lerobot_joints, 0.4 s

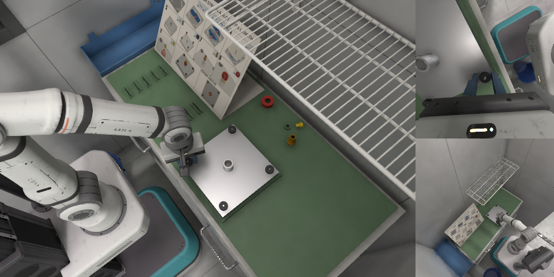R joints 16 -3 136 0 46 -85, 362 -87 57, 0 0 -100, -93 37 0, 31. Torso joints 358. Base. Camera 262 -434 868, 21 41 -89, 80 -60 -9
{"j1.pos": 16.3, "j2.pos": -2.6, "j3.pos": 136.4, "j4.pos": 0.4, "j5.pos": 46.1, "j6.pos": -84.5, "grip.pos": 28, "t1.pos": 357.6, "forward.pos": 0.0, "left.pos": 0.0, "turn_left.pos": 0.0}

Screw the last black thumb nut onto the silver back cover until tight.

{"j1.pos": 16.3, "j2.pos": -2.6, "j3.pos": 136.4, "j4.pos": 0.4, "j5.pos": 46.0, "j6.pos": -102.5, "grip.pos": 18, "t1.pos": 357.6, "forward.pos": 0.0, "left.pos": 0.0, "turn_left.pos": 0.0}
